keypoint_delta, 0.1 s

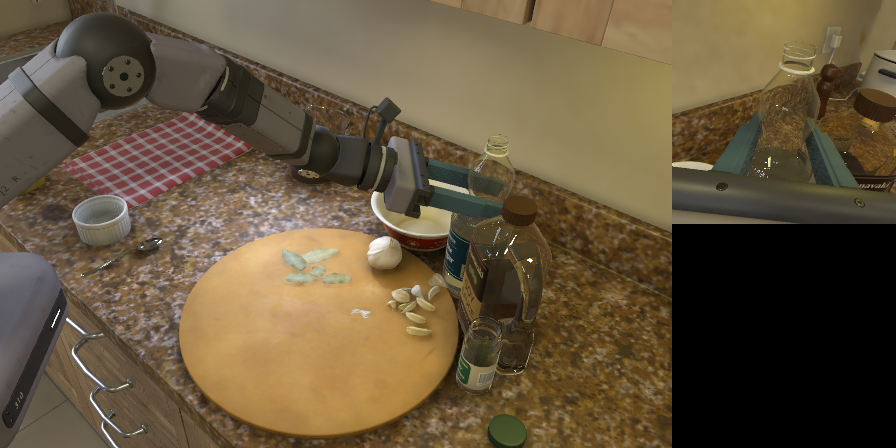R 236 490 697, 96 27 -2, -2 -1 -100, 53. Camera 655, 1 61 79, 100 -1 0

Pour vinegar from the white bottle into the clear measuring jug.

R500475500500500490500499508
